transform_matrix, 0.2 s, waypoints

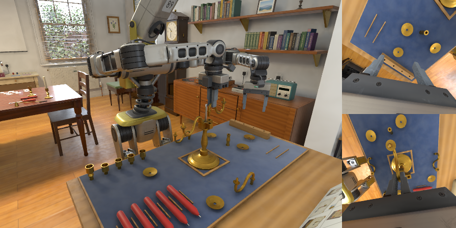R 412 103 1080, -1 4 -100, 100 7 -1, 9. L 425 376 1013, 0 0 -100, -88 -48 0, 77. Base. Camera 941 -453 1316, -78 52 -35, 56 83 -1
right matrix: -0.067 0.998 -0.010 0.412 0.997 0.068 0.039 0.103 0.039 -0.008 -0.999 1.080; gripper: 0.009
left matrix: 0.475 -0.880 0.000 0.425 -0.880 -0.475 0.003 0.376 -0.002 -0.001 -1.000 1.013; gripper: 0.077
base: 0.000 0.000 0.000

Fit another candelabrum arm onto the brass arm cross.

right matrix: -0.058 0.998 -0.006 0.418 0.997 0.058 0.041 0.102 0.041 -0.003 -0.999 1.078; gripper: 0.000
left matrix: 0.466 -0.885 -0.002 0.424 -0.885 -0.466 0.002 0.376 -0.002 0.001 -1.000 1.013
base: 0.000 0.000 -0.001
